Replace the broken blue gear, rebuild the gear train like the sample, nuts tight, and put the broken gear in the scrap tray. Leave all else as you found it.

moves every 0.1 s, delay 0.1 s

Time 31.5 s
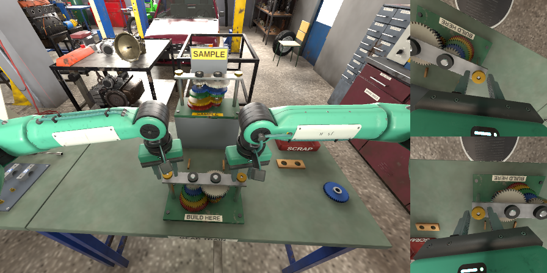C543 R527613322500600500400500495040e620555316 L469613325500600500401500489040e378565313

R499499499500555501500 L500499499500555500500
R500500498500555501500 L500500499500555500500
R500499499500555501500 L500499500500555500500e499499500
R500499499500555500500 L500499499500555500500
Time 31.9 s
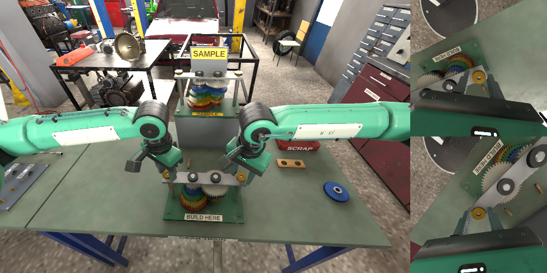C543 R527614322500600500429500570040e620555316 L469614326500600500425500566040e378566313

R500499499500556500500e498499501 L500499499501555500500
R500500499500556501500 L500500499501555500500
R500499499500555501500e500498499 L500499499500555500500e500497500
R500499499500555501500 L500499499500555500500
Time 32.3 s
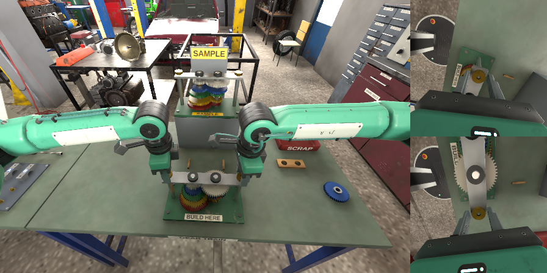C543 R527614322500600500505500600040e620555316 L469614326500600500499500600040e378565313

R500499499500555500500 L500499499501556500500
R500500499500555500500e498499501 L500500498500556500500
R499500499500555500500 L500500498500555500500
R500499499500555501500 L500500499501555500500
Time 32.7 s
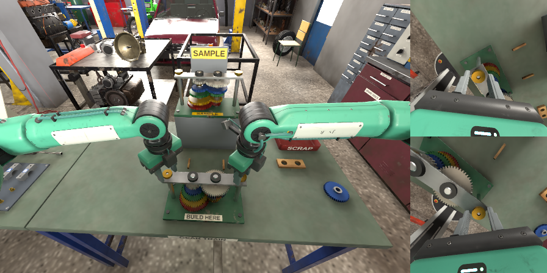C543 R527614322500600500577500564040e620554316 L469614326500600500574500568040e378565313

R500499499500555501500e500498500 L500499499501555500500e500499501
R500499498500555500500 L500499499500555500500
R500499499500555500500 L500499499500555500500
R500500499500555500500 L499499499500555500500
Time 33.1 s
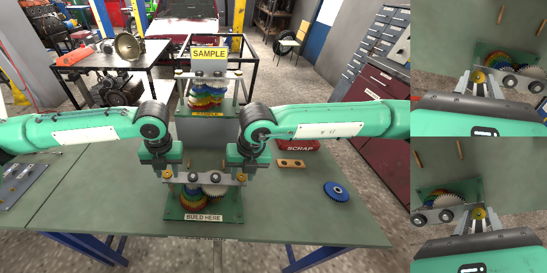C543 R527614322500600500599500486040e619554316 L469614326500600500600500491040e378565313

R500500499500555500500e499498500 L500499499500555500500e499498499
R500499499500555500500 L500500499500555500500
R500499499500555501500 L500500499500555500500
R500500499500543501500 L500500499500543500500
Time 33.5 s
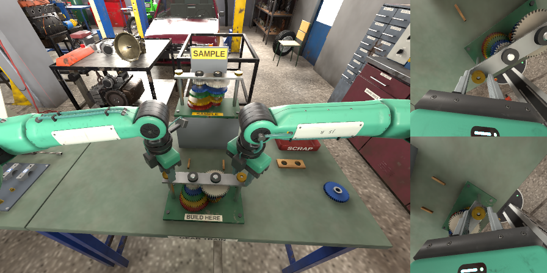C543 R527614322500600500556500417040e619553316 L469614326500600500560500420040e378564313

R500499499500521500500e500496500 L500499499500521500500
hold
hold
R500499499500499500460 L500499499501499500460
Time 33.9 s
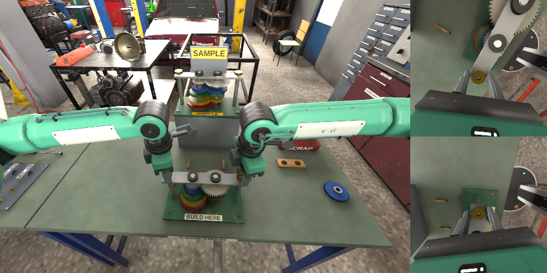C543 R527614322500600500520500402040e620552316 L469614326500600499525500403040e378565313

hold
hold
hold
R500499499500488500500 L500499499500488500500e499496500
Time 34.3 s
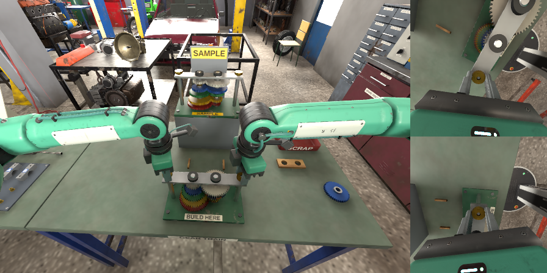C543 R527614322500600499520499402029e620552316 L469614326500600500526500403029e378565313

R500499499500466500500 L500499499500466500500
R500499499501450500500 L500499499500450500500
R500499499501445499500 L500499498500445500500
R500499499501445499500e499501501 L500499498500445500500
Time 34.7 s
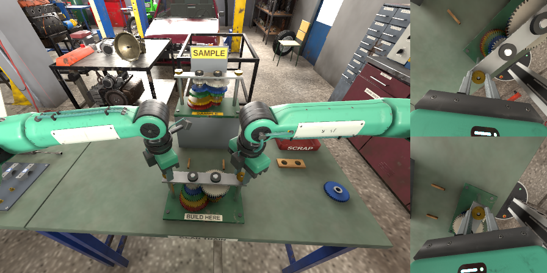C543 R527614322500600499560500420029e620553316 L469613326500600500564500424029e378564313

R500499499500445500500 L500499498500445500500
R500499499500445500500 L500498498500445500500
R499499499501445500500e500500500 L500498498500445500500
R499498499501445500500 L500498498500444500500e499498500
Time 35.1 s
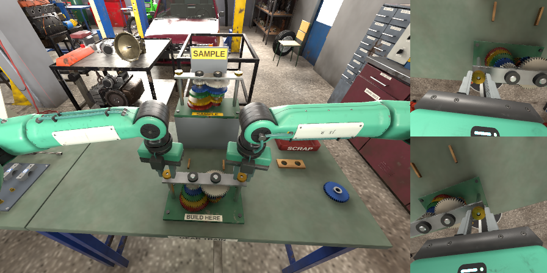C543 R527614322500600499600500491029e620554316 L469614326500600500600500496029e378565313

R499498499500445499500 L501498498500444499500
R499498499500445499500 L501498498500445500500
R499498499501444500500 L501498498500445500500
R499498499501444500500e501499500 L501498498500445500500
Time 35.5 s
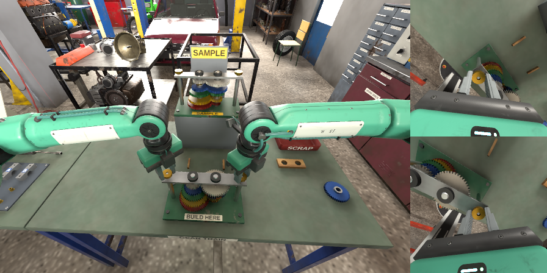C543 R527613322501600499574500567029e619554316 L469613325500600500570501572029e378564313

R499498499500445500500 L501498498500445500500
R499498499500445500500 L501498499500445499500
R499498499501445500500 L501497499500445500500e501498501
R499498499500445500500 L501497499500445500500
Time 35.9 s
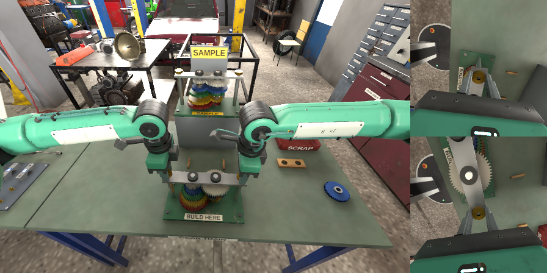C543 R527613322500600499499501600029e620554316 L469613325500600499494501600029e378565313

R499498499500445500500e498500501 L501497499501445500500
R499498499500445500500 L501497499501445500500
R499497499500444500500 L501497499500445499500
R499497499500444500500e501499500 L501497499500445499500
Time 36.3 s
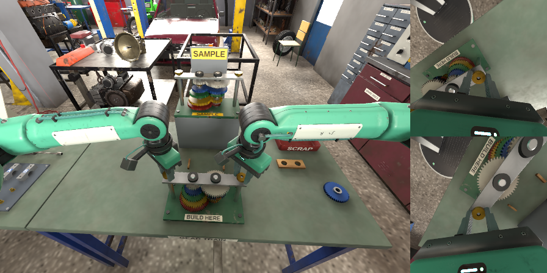C543 R527614322500600499426501567029e620556316 L469614325499600500422500563029e378565313

R499497499501445500500 L501497499501445500500
R499497499501445500500 L501497499501445500500
R499497499500445500500 L501497499501444500500e501498501
R499497499500445499500 L500497499500444500500
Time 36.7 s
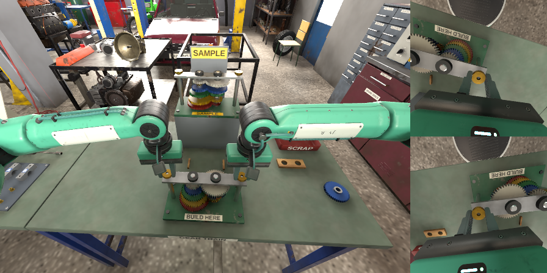C543 R527613322500600500401500490029e620556316 L469613325500600500401500485029e378565313

R499497499501445500500e500499500 L500496499500445500500
R499497499501445500500 L500496499501445500500
R500497499501444499500 L500497499500445500500e500499500
R500498499500457499500 L500500499500457500500
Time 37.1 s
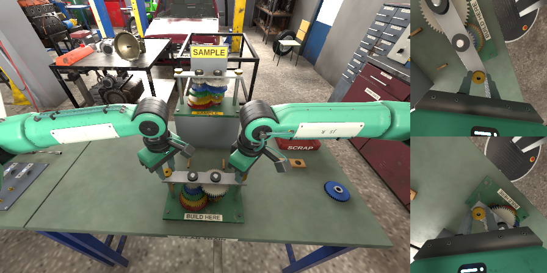C543 R527612322500600500440500420029e620555316 L469612326500600500445500416029e378564313

R500499498500480500500 L500501499500479500500
R500500498500495500500 L500500499
R500499499
hold
